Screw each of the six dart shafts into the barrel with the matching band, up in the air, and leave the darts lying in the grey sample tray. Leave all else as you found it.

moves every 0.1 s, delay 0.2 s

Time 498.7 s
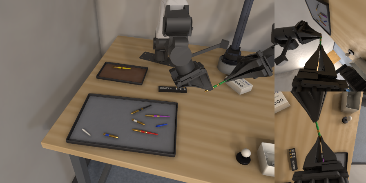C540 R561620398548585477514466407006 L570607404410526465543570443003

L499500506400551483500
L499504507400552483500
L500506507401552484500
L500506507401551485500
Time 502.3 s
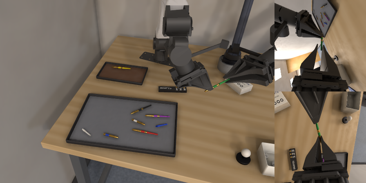C540 R561620398548585477514466407006 L570607404415535460536593505015

L501503500515494503500
L499498499489504498500
L498495499463514493500
L497494501441524487500
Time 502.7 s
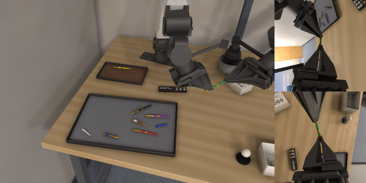C540 R561620398548585477514466407006 L570607404418541461527589537004

L496493502424532483500
L497493503414538481500
L497493503408541480500
L497493504404544481500
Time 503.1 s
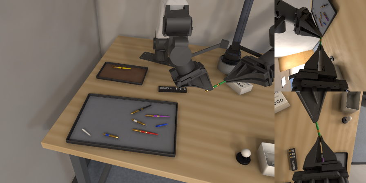C540 R561620398548585477514466407006 L570607404415535460539592498004

L497494504402546481500
L498495505401548482500
L498497506400550483500
L499501506400551483500
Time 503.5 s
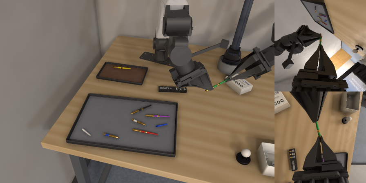C540 R562620398548584477514466407006 L570607404408524468540556427004

L500505507400552483500
L500506507401552484500
L500507507401551485500
L500507506402550485500
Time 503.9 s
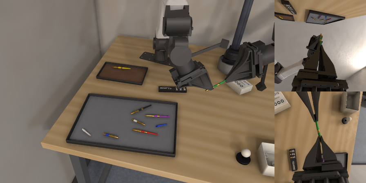C540 R562620398549584477514466407006 L571607404403521488508481402004

L501507506402548486500
L502507504402546486500
L502507501405542486500
L503506500423533488500
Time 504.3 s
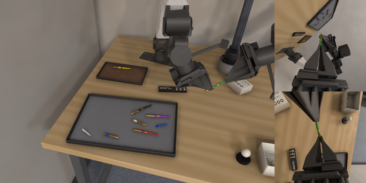C540 R561620398548585477514466407006 L571608404405530503473419448004

L503505499444523490500
hold
hold
L500501502508498500512
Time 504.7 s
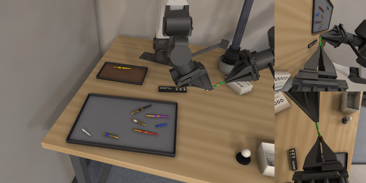C540 R561620398548585477514466407006 L571608404409541505460410515004

L498498504533489504500
L497496505555481507500
L496494506571474510500
L495491506579469513500
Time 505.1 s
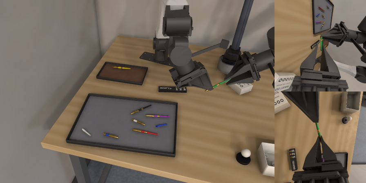C540 R561620398548585477514466407006 L571609404410543505459411517016

L495490505584465514500
L495489504587463515500
L496489503589461515500
L496489502590460516500
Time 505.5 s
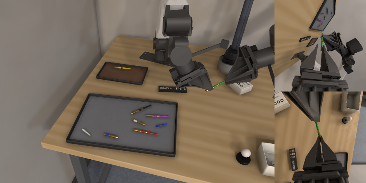C540 R561620398548585477514466407006 L571609404406533504469416456016

L496489501590458517500
L496490500590457518500
L496491498590455519500
L497494497590454519500
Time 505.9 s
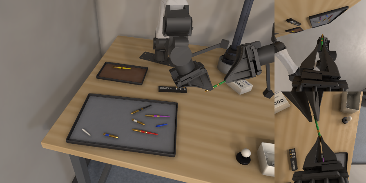C540 R561620398548585477514466407006 L571608405403524493498465406016

L497496496589453519500
L498497495589454520500
L499499494588454521500
L500501493587456521500
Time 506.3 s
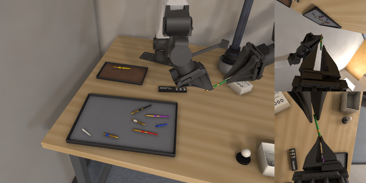C540 R561620398548585477514466407006 L571608405406523475532535412016

L501503493586457521500
L502504493586458521500
L502505494583461520500
L502506497568469516500
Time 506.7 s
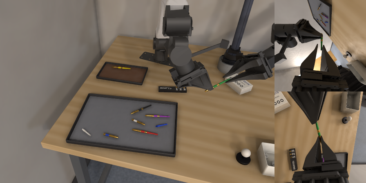C540 R561620398548585477514466407006 L570607404412529462542585469016

L502505499550479511484
L502504500
L501503500515494503500
L499498500489504498500
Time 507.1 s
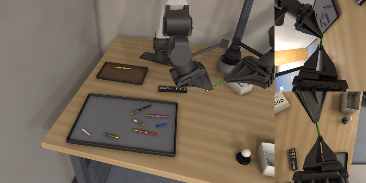C540 R561620398548585476514466407006 L570607404417540460530591530004

L497495499463514492500
L497494500441524487500
L497493502424532483500
L497493503414538481500
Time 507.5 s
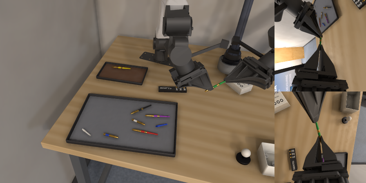C540 R561620398548585476514466407006 L570607404417540460530591528004

L497493504408542480500
L497493504404544481500
L498494505402547481500
L498495505400548482500
